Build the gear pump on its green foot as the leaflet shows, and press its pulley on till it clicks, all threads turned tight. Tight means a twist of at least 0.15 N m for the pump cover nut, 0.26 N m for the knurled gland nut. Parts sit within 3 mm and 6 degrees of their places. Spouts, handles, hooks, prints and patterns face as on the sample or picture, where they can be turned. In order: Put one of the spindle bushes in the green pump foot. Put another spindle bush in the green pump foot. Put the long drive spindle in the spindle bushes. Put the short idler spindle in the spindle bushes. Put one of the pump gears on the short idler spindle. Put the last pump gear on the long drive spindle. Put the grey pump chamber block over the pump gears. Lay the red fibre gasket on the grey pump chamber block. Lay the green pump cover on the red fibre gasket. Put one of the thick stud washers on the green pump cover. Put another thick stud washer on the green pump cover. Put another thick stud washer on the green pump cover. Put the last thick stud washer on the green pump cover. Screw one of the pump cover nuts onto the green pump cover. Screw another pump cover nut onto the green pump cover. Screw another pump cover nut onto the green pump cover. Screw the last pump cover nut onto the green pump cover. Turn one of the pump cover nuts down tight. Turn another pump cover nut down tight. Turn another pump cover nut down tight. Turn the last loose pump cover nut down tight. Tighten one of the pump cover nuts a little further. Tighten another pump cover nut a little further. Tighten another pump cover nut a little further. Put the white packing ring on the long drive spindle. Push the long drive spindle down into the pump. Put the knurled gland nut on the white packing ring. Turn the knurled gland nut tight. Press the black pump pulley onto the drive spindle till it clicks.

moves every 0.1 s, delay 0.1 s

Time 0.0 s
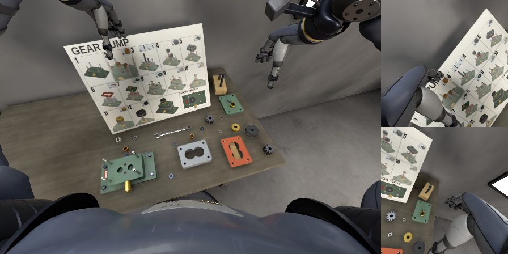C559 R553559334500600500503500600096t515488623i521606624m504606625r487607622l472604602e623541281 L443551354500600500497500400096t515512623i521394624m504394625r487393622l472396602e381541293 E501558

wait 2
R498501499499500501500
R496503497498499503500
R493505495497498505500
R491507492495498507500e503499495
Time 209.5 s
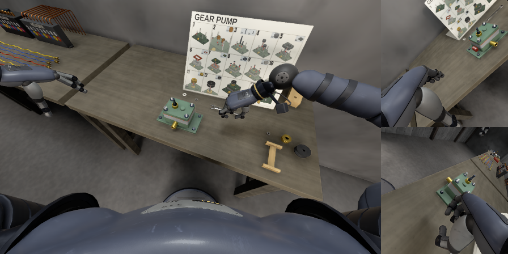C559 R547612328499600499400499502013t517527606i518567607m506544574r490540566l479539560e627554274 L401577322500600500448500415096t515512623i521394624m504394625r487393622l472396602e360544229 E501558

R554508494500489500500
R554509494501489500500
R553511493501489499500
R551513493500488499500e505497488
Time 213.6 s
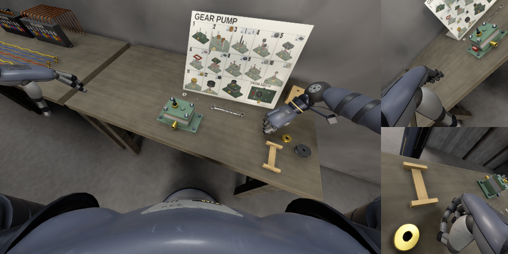C559 R588632323500600500407500463002t518534606i518558608m507544564r490541557l479541552e631559265 L401577322500600500448500415096t515512623i521394624m504394625r487393622l472396602e360544229 E501558

Rm500501498r499501499
R499499501500501500500
R493497503500504500500
R484494506501507500500m500500499r500502499
R471491511500509500500e497496508
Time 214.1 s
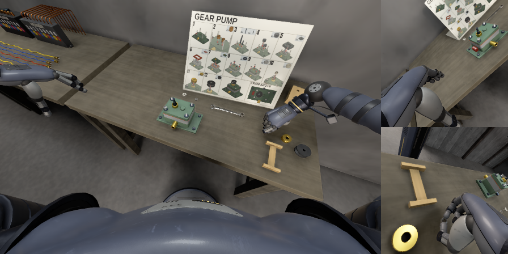C559 R586631324500600500406500467003t518534606i518558608m507545563r490542556l478542551e631559265 L401577322500600500448500415096t515512623i521394624m504394625r487393622l472396602e360544229 E501558

R460487516500509500500
R454485519500508500500
R452485519500508500500
R451484519500508500500
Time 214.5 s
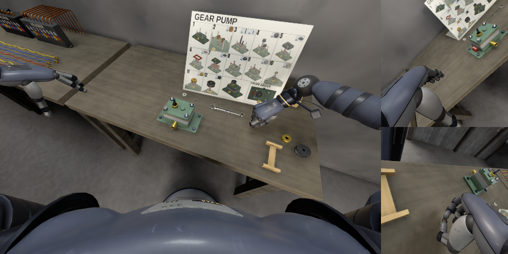C559 R569626331500600500402500479003t518534606i518558608m507545562r490543556l478542551e627558274 L401577322500600500448500415096t515512623i521394624m504394625r487393622l472396602e360544229 E501558

R452484519501507500500e484497527
R452483519501508501500e482494528
R451483518500510501500
R451484517500511500500
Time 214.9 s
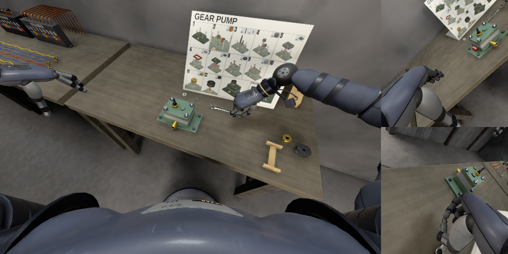C559 R545618340500600500400500494003t518534606i518558608m507545562r490543556l478542551e619557286 L401577322500600500448500415096t515512623i521394624m504394625r487393622l472396602e360544229 E501558

R451484517501512500500
R451484515501511500500e475492526
R450485514500510500500e473489526
R449486513500509501500e470488526
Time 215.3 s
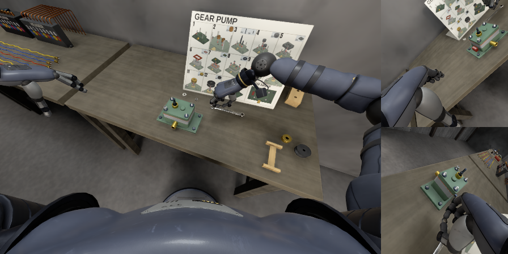C559 R524611347501600500400501510003t518534606i518558608m507545562r490543556l478542551e608554298 L401577322500600500448500415096t515512623i521394624m504394625r487393622l472396602e360544229 E501558

R449487512500508501500
R449487512501507500500
R449488511501507500500
R448489511501507500500e459488519
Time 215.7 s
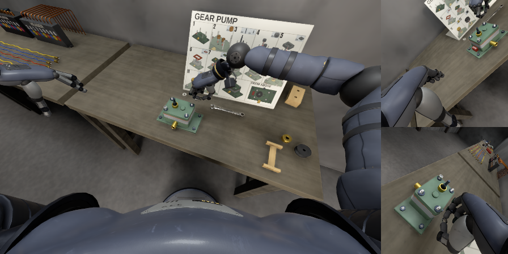C559 R502605352500600500402500521003t518534606i518558608m507545562r490543556l478542551e592549308 L401577322500600500448500415096t515512623i521394624m504394625r487393622l472396602e360544229 E501558

R448492511500508500500e457490518
R451499510500509501500e457492515
R458506509501509501500e462496511
R474513506501508500500e476503506
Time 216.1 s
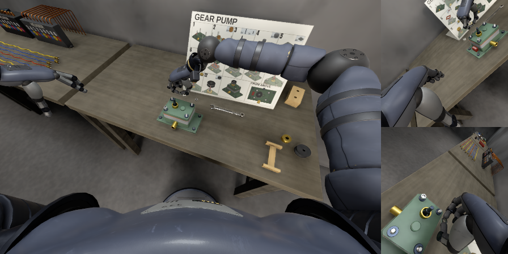C559 R481604357500600500406500533003t518534606i518558608m507545562r490543556l478542551e574546315 L401577322500600500448500415096t515512623i521394624m504394625r487393622l472396602e360544229 E501558

R490517502500505500500e490507502
R499513500
hold
hold
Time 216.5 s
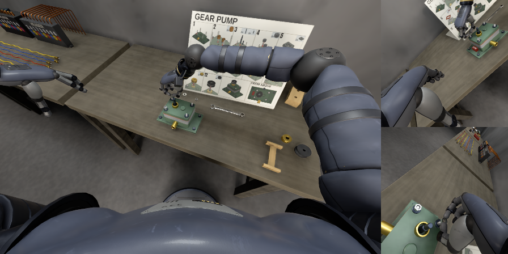C559 R478610358500600499407500537003t518534606i518558608m507545562r490543556l478542551e571548316 L401577322500600500448500415096t515512623i521394624m504394625r487393622l472396602e360544229 E501558

hold
R500502500500500501500
R501503500
R501504500
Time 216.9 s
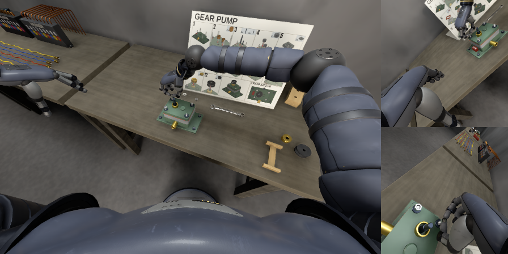C559 R478610358499600499407500537003t518534606i518558608m507545562r490543556l478542551e571549316 L401577322500600500448500415096t515512623i521394624m504394625r487393622l472396602e360544229 E501558

R501504500
R500504500
R500503500t500506498
R500503500
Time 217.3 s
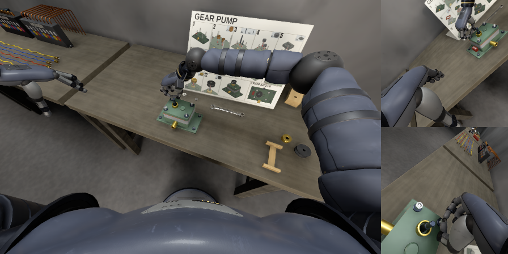C559 R478612358499600499407500537003t518534606i518558608m507545562r490543556l478542551e571550316 L401577322500600500448500415096t515512623i521394624m504394625r487393622l472396602e360544229 E501558

R500502500
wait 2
R501501500t500503499i501496498
Rt500499500i500499500
Rt500498500i500502500
Rt500497500i500503500
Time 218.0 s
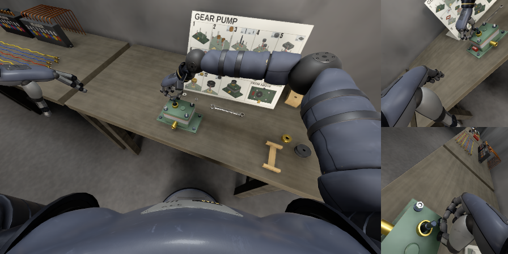C559 R478613358499600500407500537004t518533606i518559608m507545562r490543556l478542551e571550316 L401577322500600500448500415096t515512623i521394624m504394625r487393622l472396602e360544229 E501558

Rt500496501i500504500
R500498500t500495501i499507500m500499503r500499502l500499501
R499492500t500497500i499505500m500499507r500496503l501497503
R500486500500501500500m500498507r500499505l500498505
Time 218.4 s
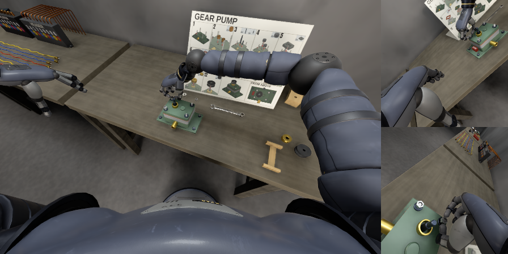C559 R478612358499600499407500537011t518528607i518565608m507544564r490542557l478541551e571549316 L401577322500600500448500415096t515512623i521394624m504394625r487393622l472396602e360544229 E501558

R505489503500505500500m500500506r500499503
R511496507500510500500m500500505r500500502l500500502
R521505515500514500500r500501504l501500502
R531510522500516500500m500500502r500501504e515494496
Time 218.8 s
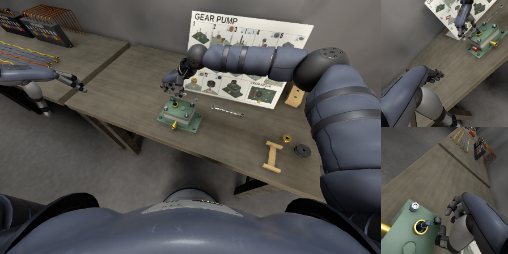C559 R481609360499600500411500546012t518528606i517566608m507543572r490541561l478539556e574547315 L401577322500600500448500415096t515512623i521394624m504394625r487393622l472396602e360544229 E501558

R537513522500517500500l501500502e519498495
R537514521500518500500r500499501l500500502e519500494
R537516520500518500500m500500501r500499501
R535517521500517499500l500500501
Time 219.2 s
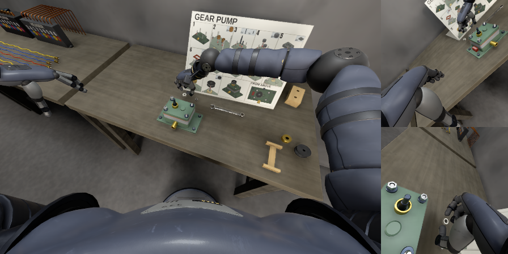C559 R497615370499600499427500568012t518528606i517566608m507543574r490541565l479539559e582546313 L401577322500600500448500415096t515512623i521394624m504394625r487393622l472396602e360544229 E501558

R527522518501516499500r500499501
R518529513501514499500
R509528507500509500500
R503522502
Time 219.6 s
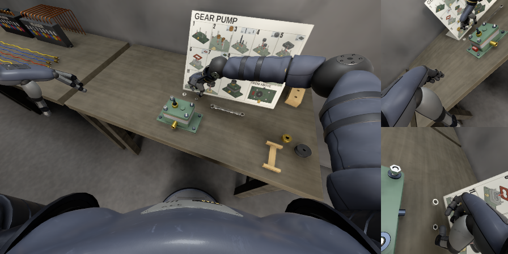C559 R507625376500600500443500582012t518528606i517566608m507543574r490540566l479539559e583552312 L401577322500600500448500415096t515512623i521394624m504394625r487393622l472396602e360544229 E501558

R500511500
hold
hold
hold
R500504500
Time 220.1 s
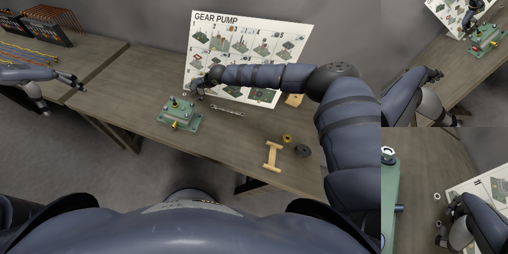C559 R507629376500600500444500583012t518528606i517566608m507543574r490540566l479539559e583554312 L401577322500600500448500415096t515512623i521394624m504394625r487393622l472396602e360544229 E501558

R500508500e497501501
R501512500
R501513500
R500512499
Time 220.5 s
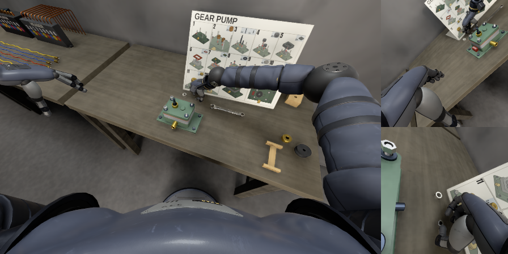C559 R508633377500600500444500583012t518528606i517566608m507543574r490540566l479539559e582556312 L401577322500600500448500415096t515512623i521394624m504394625r487393622l472396602e360544229 E501558

R500508500
hold
R500502500
hold
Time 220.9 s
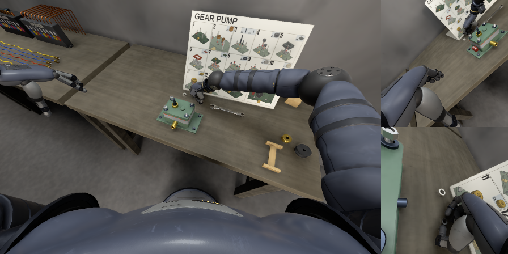C559 R507636377499600500444500583012t518528606i517566607m507543574r490540566l479539559e581557313 L401577322500600500448500415096t515512623i521394624m504394625r487393622l472396602e360544229 E501558

R501501500500500499500i500501500
hold
hold
Rt500504500i500497501
R500501500t499505500i500496501
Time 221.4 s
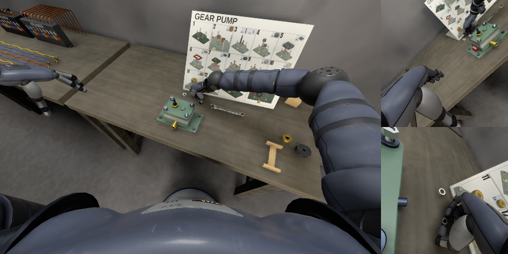C559 R508636377500600500444500583009t518530606i518565607m507543574r490540566l479539559e581557313 L401577322500600500448500415096t515512623i521394624m504394625r487393622l472396602e360544229 E501558

Ri500496501
Rt500502500i501495500
Ri500495500
Rt500501500i500495500
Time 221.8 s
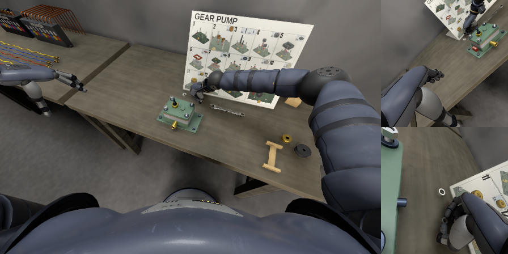C559 R507636377500600500444500583004t517533606i518560607m507543574r490540566l479539559e581557313 L401577322500600500448500415096t515512623i521394624m504394625r487393622l472396602e360544229 E501558

R500501499t500502500i500496501
Rt500500499i500499500
Rt501502498i501498498m500500498r500501498l500500499
Rt501505497i501495497m500500497r500500497l501500497
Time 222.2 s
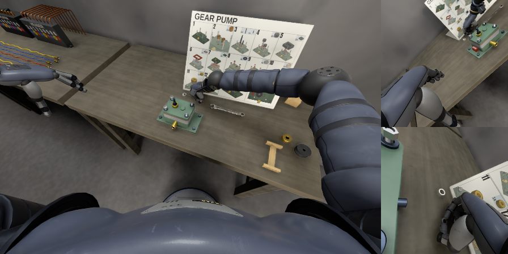C559 R507636377500600500444500583002t518533606i519558607m507543573r490540565l478539559e581557313 L401577322500600500448500415096t515512623i521394624m504394625r487393622l472396602e360544229 E501558

Rt501506497m500500497r500500497
R500497500t500506498i501494498m500500497r500500497l501501497
R500493500m500500497r500500497
R500489500t500506498i501493497m500500497r500500497l500500498
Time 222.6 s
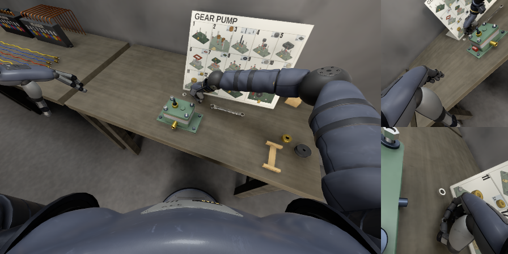C559 R507635376500600500444500583002t518534606i519558608m507543570r490540561l479540555e581556312 L401577322500600500448500415096t515512623i521394624m504394625r487393622l472396602e360544229 E501558

R500489500t501507497m500500497r500500497l500500498
R500492500
Rm500500497r500501497l500501498
hold
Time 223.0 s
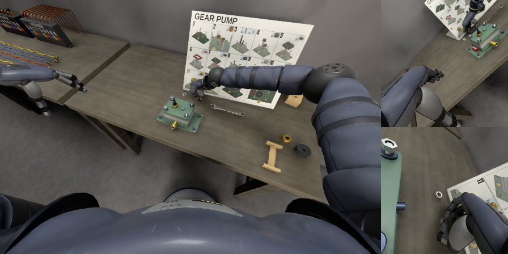C559 R507632376500600500444500583002t518534606i518558608m507543566r490540558l479540553e582554312 L401577322500600500448500415096t515512623i521394624m504394625r487393622l472396602e360544229 E501558

Rm500500497
R500499499m500501498r499501499l500501499
R499492496500497500500
R496484491501494500500
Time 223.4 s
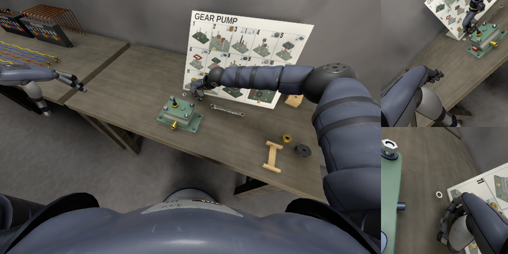C559 R507630376500600500443500582002t518534606i518558608m507544563r490542557l478541551e583554312 L401577322500600500448500415096t515512623i521394624m504394625r487393622l472396602e360544229 E501558

R493477483502491499500i501493496m500501499r500502499e508483498
R490472476502489498500e510479497
R492468471502489498500e512476495
R494465469501490499500
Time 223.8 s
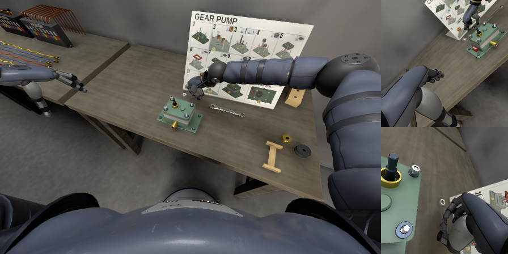C559 R504617365502600504430499572003t518534606i518558608m507545562r490543556l478541551e587546311 L401577322500600500448500415096t515512623i521394624m504394625r487393622l472396602e360544229 E501558

R496465468501491499500
R496467468502492499500
R496478470502493499500
R496492474501493499500
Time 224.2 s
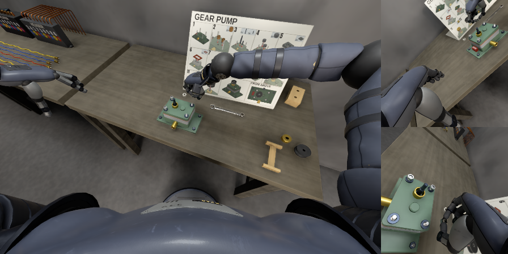C559 R502606353503600507423498564003t518534606i518558608m507545562r490543556l478541551e592538308 L401577322500600500448500415096t515512623i521394624m504394625r487393622l472396602e360544229 E501558

R497506484500495499500
R499513495500498499500e499503501
R500511499
hold
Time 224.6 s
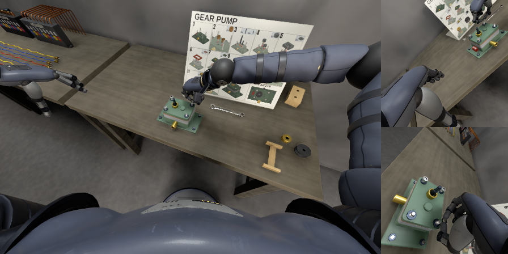C559 R501609349504600508420499560003t518534606i518558608m507545562r490543556l478541551e593539307 L401577322500600500448500415096t515512623i521394624m504394625r487393622l472396602e360544229 E501558

hold
hold
R500502500497500503500
R500505500495500506500
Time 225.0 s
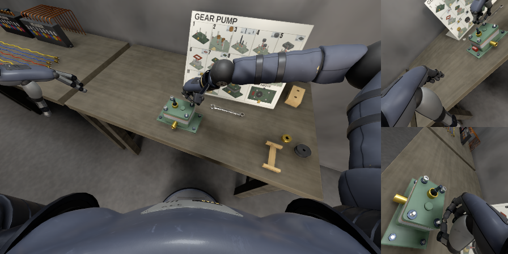C559 R501610349502600506420498560003t518534606i518558608m507545562r490543556l478541551e593539307 L401577322500600500448500415096t515512623i521394624m504394625r487393622l472396602e360544229 E501558

R500504500496500504500
hold
hold
hold
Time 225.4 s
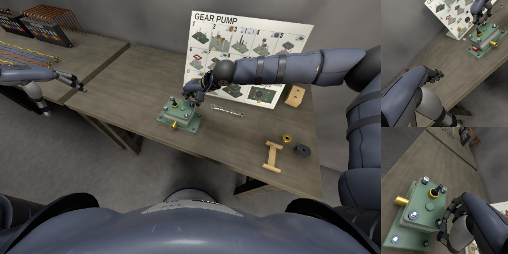C559 R501611349499600503420498560003t518534606i518558608m507545562r490543556l478541551e594541307 L401577322500600500448500415096t515512623i521394624m504394625r487393622l472396602e360544229 E501558

hold
R501500500499500501500
hold
R501502500
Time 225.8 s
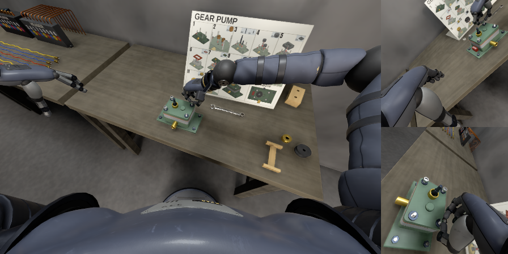C559 R501611349498600502420497560003t518534606i518558608m507545562r490543556l478541551e594541307 L401577322500600500448500415096t515512623i521394624m504394625r487393622l472396602e360544229 E501558

R500503500
R500503500
R500503500
R500503500
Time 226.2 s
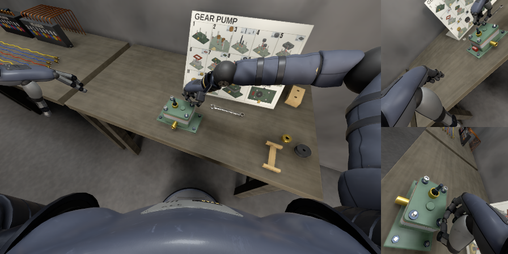C559 R501612349498600502420497560003t518534606i518558608m507545562r490543556l478541551e594542307 L401577322500600500448500415096t515512623i521394624m504394625r487393622l472396602e360544229 E501558

R500502500
R500501499
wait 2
Rt500503499i501496498
R500502500t500500501i500499500
Rt500498500i500502500
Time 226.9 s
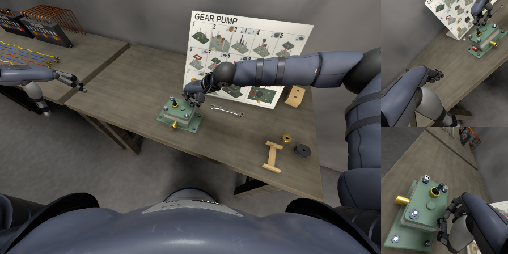C559 R501612349498600502420497560003t518533607i518558608m507545562r490543556l478541551e594542307 L401577322500600500448500415096t515512623i521394624m504394625r487393622l472396602e360544229 E501558

Rt500497500i500503500
R501500500t500496501i499504500
R500498500t500496500i499505500m500499503r500499502l500499501
R500491500t500498500m500499506r500500504l500499504
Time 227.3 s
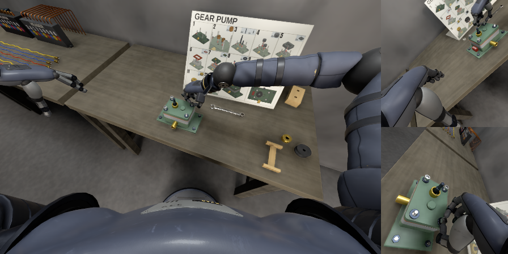C559 R501612349498600502420497560009t518529607i518563608m507545563r490543556l478541551e594542307 L401577322500600500448500415096t515512623i521394624m504394625r487393622l472396602e360544229 E501558

R502485499500501500500r500499504l500499503
R512486494500506500500m500500506l501499505
R524492488500511500500m500500506r500497504l501499504e520492487
R537497482499513500500r500498504l501499504
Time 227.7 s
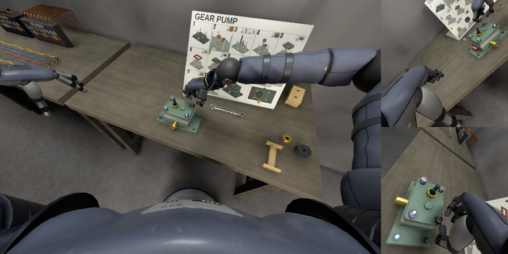C559 R508607345498600502427497569011t518529607i517565608m507544572r490540562l479539558e599539304 L401577322500600500448500415096t515512623i521394624m504394625r487393622l472396602e360544229 E501558

R546498477499512500500r500499505l500500502
R550500475500510500500r500500502l500500501
R550500475500509500500r500500502l500500501
R549501475499509499500m499500501e538502457
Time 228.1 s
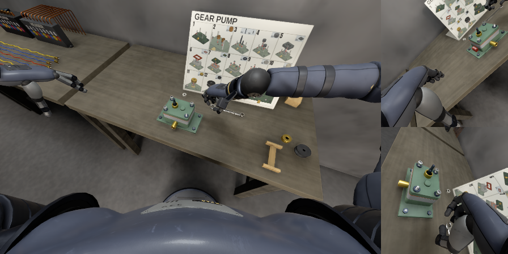C559 R529607334498600502439497579011t518529607i517565608m507544573r490540566l478539559e617541289 L401577322500600500448500415096t515512623i521394624m504394625r487393622l472396602e360544229 E501558

R549501476499509499500e535502453
R549501476499508499500e533505448
R549502475499508500500e529509443
R549502474499508500500e526509438
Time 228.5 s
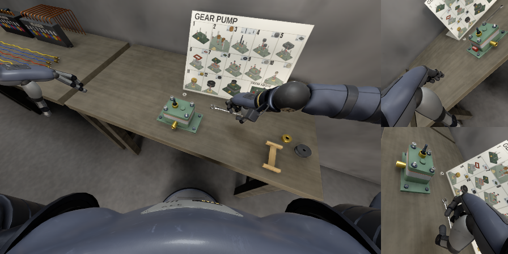C559 R548607325498600502448498586011t518529607i517565608m506544574r490540566l478539560e631543266 L401577322500600500448500415096t515512623i521394624m504394625r487393622l472396602e360544229 E501558

R548503474499507499500e521511434
R548504474500507499500
R547505473500508499500
R547505471499508500500
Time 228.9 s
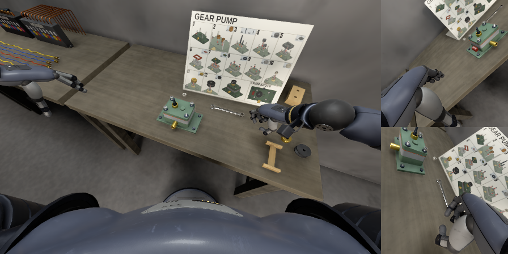C559 R571609312499600502460498592011t518529607i517565608m506544574r490540566l478539560e637549236 L401577322500600500448500415096t515512623i521394624m504394625r487393622l472396602e360544229 E501558

R546505470499508500500
R545502469499509499500
R545499469499510499500e480512433
R545496469499511500500e475510437
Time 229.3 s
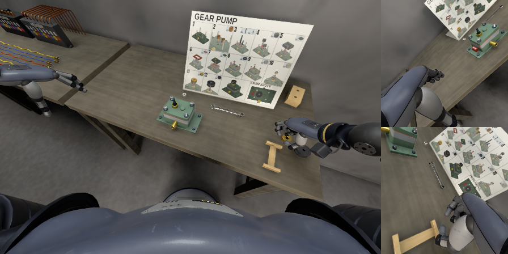C559 R588610300499600501471499596011t518529607i517565608m506544574r490540566l478539560e631556205 L401577322500600500448500415096t515512623i521394624m504394625r487393622l472396602e360544229 E501558

R545494469499512500500e472506443
R545493468499513499500e470503450
R544492469500514499500e469501457
R542493471499515500500e472502465
